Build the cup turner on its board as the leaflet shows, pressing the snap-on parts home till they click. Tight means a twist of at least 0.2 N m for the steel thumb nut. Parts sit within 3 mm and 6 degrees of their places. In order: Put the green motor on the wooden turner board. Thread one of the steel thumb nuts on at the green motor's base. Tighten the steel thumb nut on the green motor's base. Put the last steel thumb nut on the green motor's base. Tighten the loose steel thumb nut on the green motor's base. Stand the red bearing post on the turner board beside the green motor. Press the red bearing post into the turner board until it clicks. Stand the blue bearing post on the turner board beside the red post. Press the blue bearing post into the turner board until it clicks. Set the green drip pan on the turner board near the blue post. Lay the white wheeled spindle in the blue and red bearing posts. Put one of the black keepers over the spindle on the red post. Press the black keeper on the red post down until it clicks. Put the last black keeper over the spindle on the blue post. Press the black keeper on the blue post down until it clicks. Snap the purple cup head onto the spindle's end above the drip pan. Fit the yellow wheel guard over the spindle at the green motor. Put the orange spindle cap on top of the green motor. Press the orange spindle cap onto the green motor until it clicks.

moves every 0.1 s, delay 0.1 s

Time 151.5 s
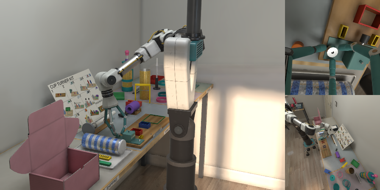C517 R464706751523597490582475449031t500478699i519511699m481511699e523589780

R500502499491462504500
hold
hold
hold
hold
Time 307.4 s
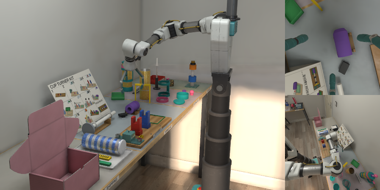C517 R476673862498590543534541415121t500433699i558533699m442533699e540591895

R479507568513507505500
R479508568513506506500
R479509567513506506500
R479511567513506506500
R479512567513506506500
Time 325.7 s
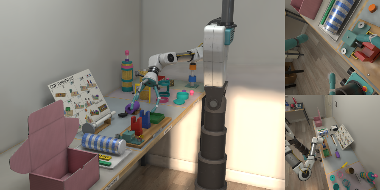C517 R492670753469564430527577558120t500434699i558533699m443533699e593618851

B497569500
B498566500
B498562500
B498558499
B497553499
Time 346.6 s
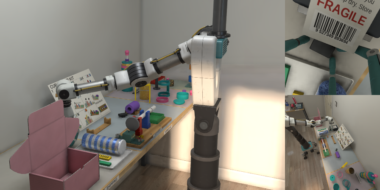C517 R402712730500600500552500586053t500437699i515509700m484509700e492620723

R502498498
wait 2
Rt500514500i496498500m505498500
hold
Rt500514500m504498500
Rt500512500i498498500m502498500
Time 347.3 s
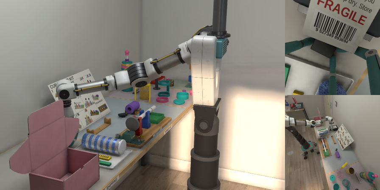C517 R402712730500600500552500586042t500448699i513508700m488508700e493620723

Rt500514499i497496499m502496499
Rt500514499i496494499m503494499
Rt500514499i495491498m504491498
Rt500514499i495488497m505488497
Ri495486496m506486496
hold
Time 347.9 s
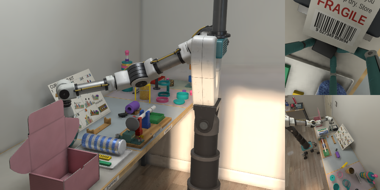C517 R402712730500600500552500586040t500451700i512509700m488509700e493620723

hold
hold
R504494498
R505489497
R508483497e508505518
R509480496e508504519
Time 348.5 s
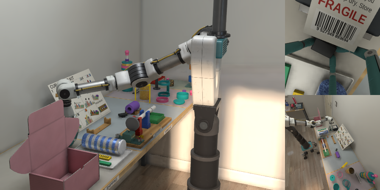C517 R402711730500600500552500586039t500450700i512507700m488507700e494621725

R508484497
hold
hold
hold
hold
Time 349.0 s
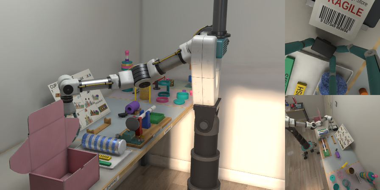C517 R404706729500600500552500586039t500450700i512507700m488507700e497623731

hold
hold
R500498498
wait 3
R502495499500498500500
R504489500500495500500
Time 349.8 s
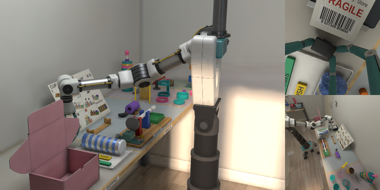C517 R404706729500600500552500586039t500450700i512507700m488507700e496623730

R511479504500489500500
R519468508501483500500
R531459514501475500500
R541454518500470500500
R551455522500466499500e539500557
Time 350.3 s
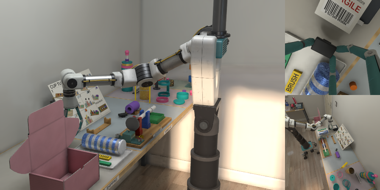C517 R409697732499600501537500593039t500450700i512507700m488507700e501624739

R556457525500465499500e543496558
R560462527500465499500e546493556
R562466528500465499500e549490554
R563469528500464499500e552478557
R565473528500464498500e554473555
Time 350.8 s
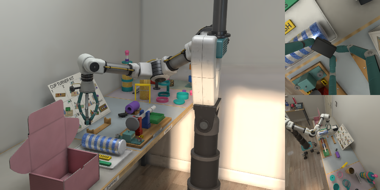C517 R430681743498600501489499599039t500450700i512507700m488507700e520624763

R566476529500464498500
R567480530499465498500
R568485530499465498500
R568489530500465499500
R566498529500465499500
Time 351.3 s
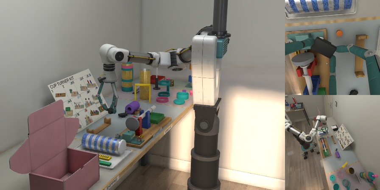C517 R457672755499600501443499582039t500450700i512507700m488507700e543614783

R561508527500466499500
R551519522500470499500
R538525516500475499500
R524526510500482499500
R513522504500489499500
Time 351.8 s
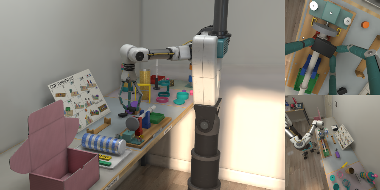C517 R480676766499600501413499549039t500450700i512507700m488507700e568605792

R506515501
hold
hold
hold
hold
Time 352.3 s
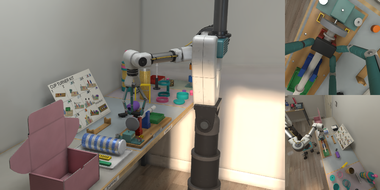C517 R483682768500600500408500540039t500450700i512507700m488507700e571605792

R500500499
R500502499
R501504499
R501507499
R501507499
R501506499
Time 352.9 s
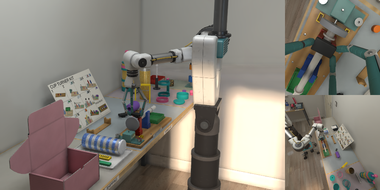C517 R483684768500600500409500540039t500450700i512507700m488507700e571606792

R500504499
hold
hold
hold
R501499499t500485500i506504500m494504500
Ri505503499m495503499
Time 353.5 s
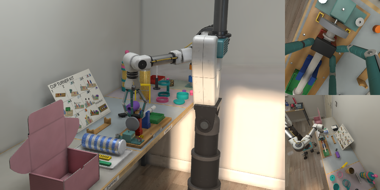C517 R483686768500600500409500540039t500449700i512507700m488507700e571607792

Rt500485499i505503498m495503498
Ri506504499m494504499
Rt500501500i507504501m493504501
Rt500504500
hold
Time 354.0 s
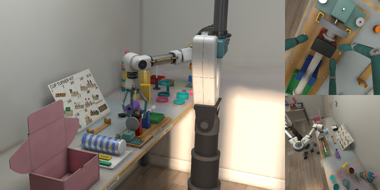C517 R483686768500600500409500540063t500433699i520512698m480512698e571607792

Rt500502500
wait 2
R500496499
R500493498
R500487498
R501483498
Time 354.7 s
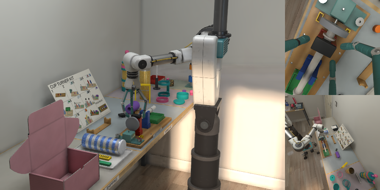C517 R483685768500600500409500540064t500437699i523513700m477513700e571606792

R503483498
R505486497
R509492494
R512497493
R513501493
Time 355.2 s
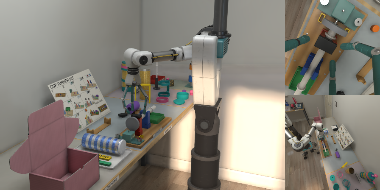C517 R484680768500600501409500540064t500437699i523513700m477513700e572604793

R511502493
R508502495
R504500496
hold
hold
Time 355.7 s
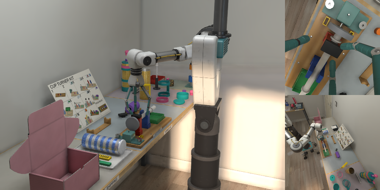C517 R488681766500600500409500540064t500437699i523513700m477513700e575603793

hold
Rt500514500i493496501m506496501
hold
Rt500512500i493496500m507496500
Rt500509501i493496499m507496499
Rt500508501m506497499
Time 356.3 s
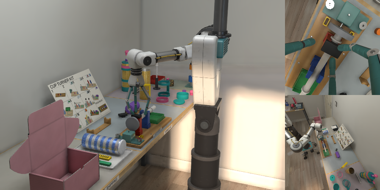C517 R488681766500600500409500540046t500451699i517510700m483510700e575603793

Rt500508501
Rt500509501
Rt500509500
Rt500509500
Rt500510500
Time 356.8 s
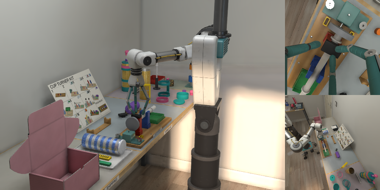C517 R488681766500600500409500540028t500465701i512507700m489507699e575603793

Rt500509500
Rt500509500
Rt500510499
Rt500510499
Rt500506499
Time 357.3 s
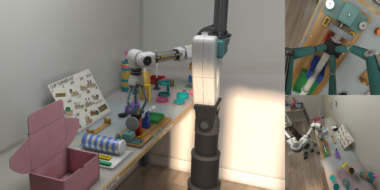C517 R488681766500600500409500540018t500480701i512507700m489507699e575603793

R501499499t500504499i496498499m504498499
R501500499t500507498i490494497m510494497
R501501499t500503499i497498499m503498499
Rt500500501i503502501m497502501
R500502499t500497501
